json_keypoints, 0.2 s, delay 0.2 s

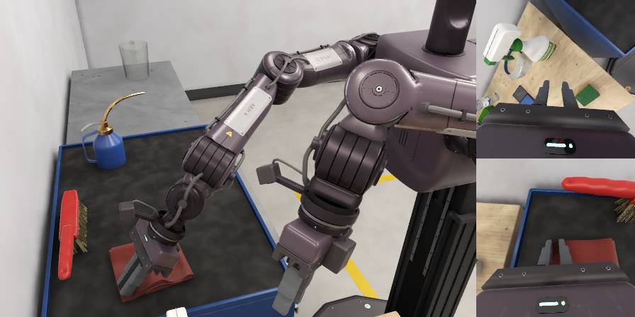R 735 104 20, 64 11 -76, 17 -98 1, 13. L 519 347 192, 33 8 -94, -77 -55 -32, 25. Camera 687 683 648, -24 -81 -54, -96 29 -1
{"right": {"points": [658.7, 90.9, 111.6, 732.0, 120.1, 19.7, 737.8, 87.5, 19.9]}, "left": {"points": [478.9, 337.1, 304.6, 501.3, 334.3, 184.6, 535.9, 359.2, 198.9]}}

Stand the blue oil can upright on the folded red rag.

{"right": {"points": [644.1, 64.2, 161.2, 719.8, 102.8, 71.1, 726.9, 42.1, 71.9]}, "left": {"points": [479.6, 337.4, 304.3, 501.9, 334.6, 184.3, 536.5, 359.6, 198.6]}}
